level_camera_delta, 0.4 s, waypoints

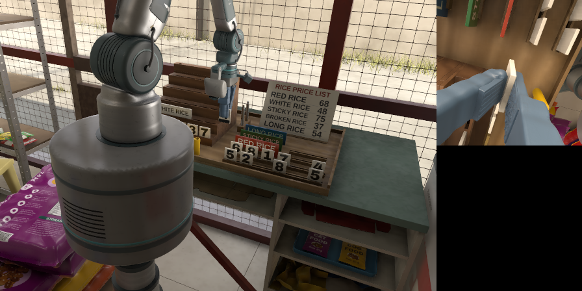R 42 450 1132, 0 100 -1, -40 -1 -92, 5. Base. Camera 594, 2 45 89, 100 -5 0

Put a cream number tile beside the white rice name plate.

R426498566500500501495 B500500500
